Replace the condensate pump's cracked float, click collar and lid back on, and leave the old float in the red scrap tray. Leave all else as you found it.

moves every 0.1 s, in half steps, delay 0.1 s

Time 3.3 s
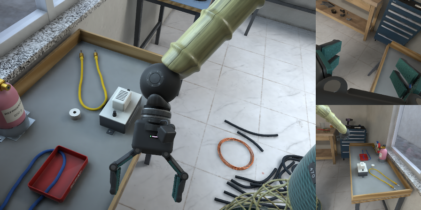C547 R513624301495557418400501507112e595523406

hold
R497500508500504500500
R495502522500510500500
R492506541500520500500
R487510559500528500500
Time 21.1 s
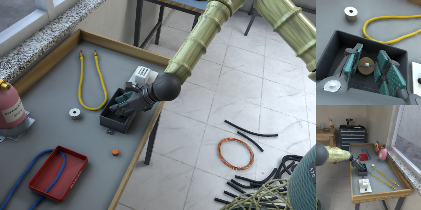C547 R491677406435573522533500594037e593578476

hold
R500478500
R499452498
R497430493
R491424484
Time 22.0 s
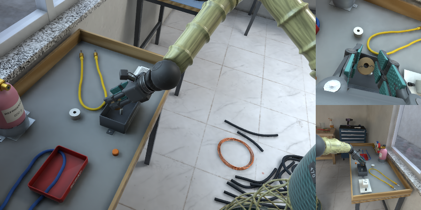C547 R484660396435573521531500595037e589568465

R436498408500496500500
R436500408498494501500
R436500408499494503500
R436500408499494503500
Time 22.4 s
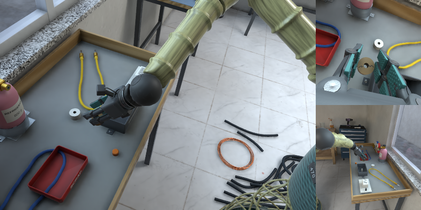C547 R472660379435574520528500596037e578569452

R436500408500494500500
R436498408501494502500
R436500408499494503500
R438500412499494503500
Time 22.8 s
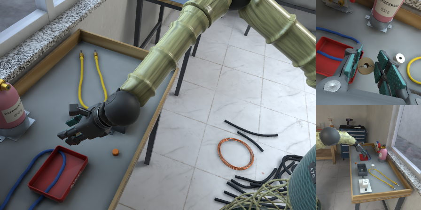C547 R457660359435574517525499597037e566572434

R448512425
R458526442501496502500
R475538465
R490540487
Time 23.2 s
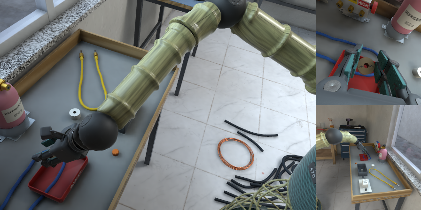C547 R445664341434573515521499598037e557580416

R499526498
hold
hold
hold
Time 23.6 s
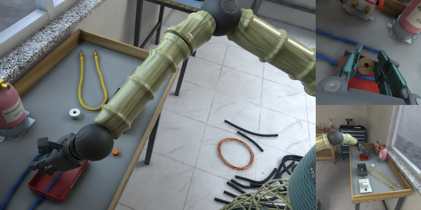C547 R444668340433573515521500598037e556582415

hold
R499500503
hold
R501500502
hold
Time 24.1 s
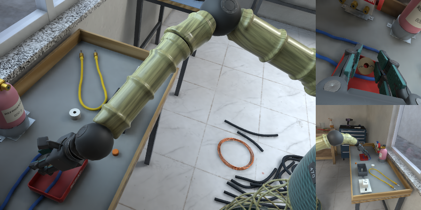C547 R444669341433573515521500598037e556582415

hold
hold
R499514498
R499526498
R500534500
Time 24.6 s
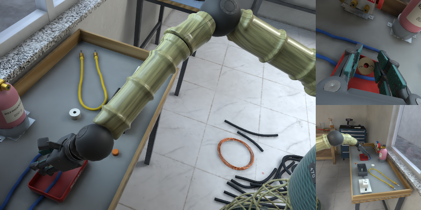C547 R444670340433573515521500598037e556582415

R500534500
R500526500
R500516500500500500517
R500508500
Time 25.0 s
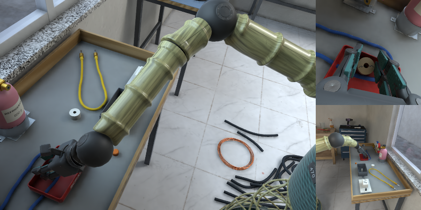C547 R444677341433573515521499598037e555586414

hold
hold
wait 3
R502478499
R501456502
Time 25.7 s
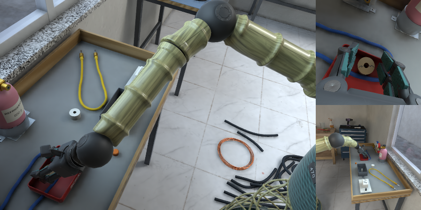C547 R444678341433573515521499598054e555587414

R501434513
R502426530500498500504
R506442557500496500500
R509470582500494500507
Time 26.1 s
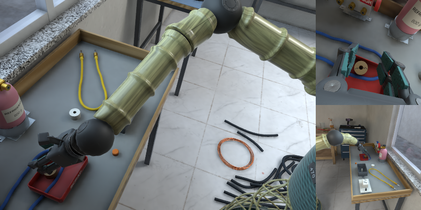C547 R444665344433573514521500598055e558580418

R508490600499492498500
R507498607499492498504
R509500606500492500500
R510500605500492500503
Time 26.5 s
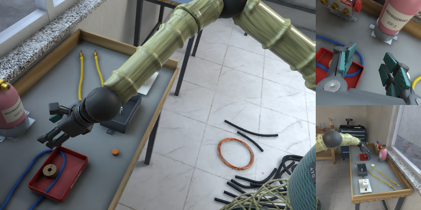C547 R446661367433573510515500599066e567577441

R510500605500492500500
R510500605500492500503e546512582
R509504593500492500500
R508514575500494500500
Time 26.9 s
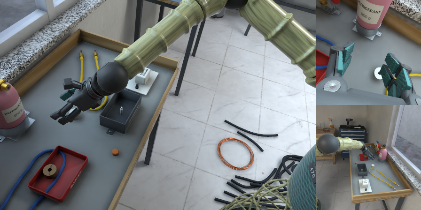C547 R448661387432573506509500600072e575578454

R504526549500496500500
R503532525
R501522508
R501508502
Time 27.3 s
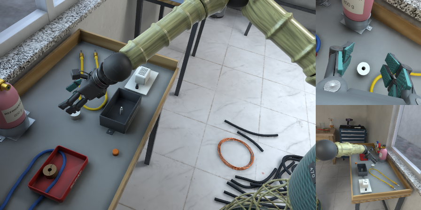C547 R449667399432573504505500600072e579582462

hold
hold
hold
hold
R499498498
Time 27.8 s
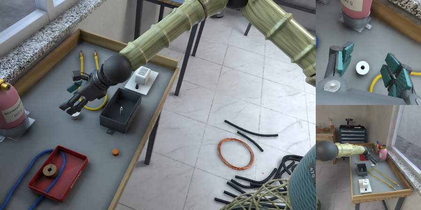C547 R450667399432573504506500600072e579582462

hold
hold
R501500497
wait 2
R499514498500500500488
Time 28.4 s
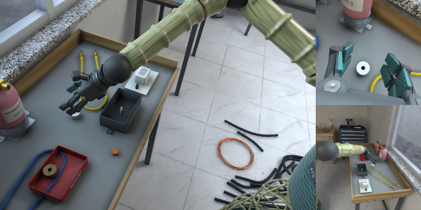C547 R449667399432573504506500600072e579582462

R498532496500500500477
R500544496
R501544497
R502534499
